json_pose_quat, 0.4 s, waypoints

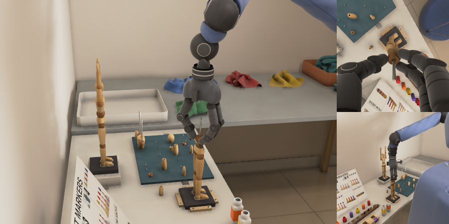R 635 40 219, 0 0 -100, -97 24 0, 16, tips 0 -21 176, 15 18 178, -15 17 177. Camera 471 1027 709, 23 -89 -39, -97 -26 2
{"arm": {"position": [0.635, 0.040, 0.219], "rotation": [0.001, -0.615, 0.788, -0.002], "gripper": 0.016, "thumb": [0.000, -0.021, 0.176], "index": [0.015, 0.018, 0.178], "middle": [-0.015, 0.017, 0.177]}}

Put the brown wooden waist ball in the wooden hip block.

{"arm": {"position": [0.635, 0.041, 0.208], "rotation": [0.002, -0.615, 0.788, -0.002], "gripper": 0.002, "thumb": [0.000, -0.016, 0.175], "index": [0.015, 0.013, 0.176], "middle": [-0.015, 0.013, 0.176]}}
